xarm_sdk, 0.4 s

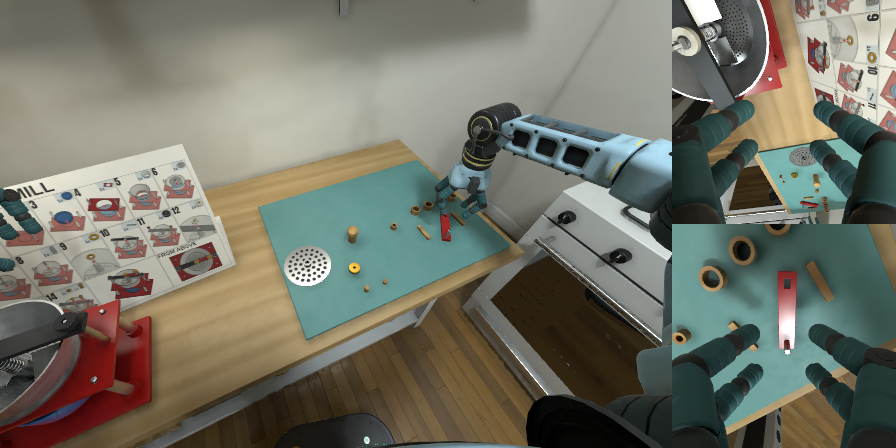R 537 -382 941, 0 -1 -100, -35 -94 1, 37, tips 19 -26 131, 19 27 131, -19 27 131, -19 -26 131. L 405 394 1126, 0 -18 -98, 100 0 0, 45, tips 18 30 131, 19 -31 131, -19 -30 131, -19 30 131. Base. Camera 130 -10 1411, 64 -11 -76, -16 -99 0
right.set_servo_cartesian([537.1, -381.5, 940.6, 179.5, 0.0, -20.7])
right.set_gripper_position(280)
right.move_thumb(18.7, -26.2, 131.4)
right.move_index(18.6, 26.8, 131.0)
right.move_middle(-18.6, 26.5, 130.8)
right.move_ring(-18.6, -26.1, 131.0)
left.set_servo_cartesian([405.3, 393.8, 1126.1, 179.9, 10.3, 89.8])
left.set_gripper_position(341)
left.move_thumb(18.5, 30.4, 131.1)
left.move_index(18.6, -30.6, 130.9)
left.move_middle(-18.6, -30.2, 131.0)
left.move_ring(-18.6, 30.4, 131.0)
base.move(0.0, 0.0, 0.0)

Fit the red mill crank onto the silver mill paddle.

right.set_servo_cartesian([534.0, -385.9, 897.6, 180.2, 0.2, -21.3])
right.set_gripper_position(226)
right.move_thumb(18.7, -24.8, 131.4)
right.move_index(18.6, 24.7, 131.0)
right.move_middle(-18.6, 25.4, 130.8)
right.move_ring(-18.6, -24.9, 131.0)
left.set_servo_cartesian([405.6, 392.1, 1126.6, 180.0, 10.3, 89.8])
left.move_thumb(19.0, 31.1, 130.9)
left.move_index(18.6, -30.9, 130.9)
left.move_middle(-18.6, -30.3, 131.0)
left.move_ring(-18.6, 30.5, 130.9)
base.move(0.0, -0.1, 0.0)
